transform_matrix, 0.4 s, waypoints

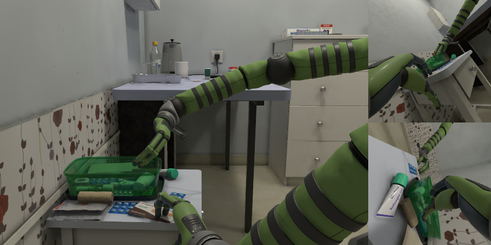R 875 -170 523, 62 44 -65, -33 90 29, 27, tips 15 20 147, 23 62 144, 6 61 144. L 772 84 442, 42 -67 -61, -32 52 -79, 76, tips 15 4 144, 23 -87 144, 6 -87 144. Camera 730 723 808, 2 -98 -19, -100 -2 0
right matrix: -0.708 -0.330 0.625 0.875 -0.031 0.898 0.440 -0.170 -0.706 0.292 -0.645 0.523; gripper: 0.027; thumb: 0.015 0.020 0.147; index: 0.023 0.062 0.144; middle: 0.006 0.061 0.144
left matrix: -0.851 -0.315 0.420 0.772 -0.525 0.524 -0.670 0.084 -0.009 -0.791 -0.612 0.442; gripper: 0.076; thumb: 0.015 0.004 0.144; index: 0.023 -0.087 0.144; middle: 0.006 -0.087 0.144

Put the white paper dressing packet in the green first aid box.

right matrix: -0.708 -0.328 0.625 0.875 -0.029 0.899 0.438 -0.170 -0.705 0.292 -0.646 0.521; gripper: 0.011; thumb: 0.015 0.028 0.147; index: 0.023 0.054 0.144; middle: 0.006 0.052 0.144
left matrix: -0.850 -0.318 0.419 0.773 -0.526 0.527 -0.667 0.109 -0.009 -0.788 -0.616 0.439; gripper: 0.073; index: 0.023 -0.084 0.144; middle: 0.006 -0.084 0.144
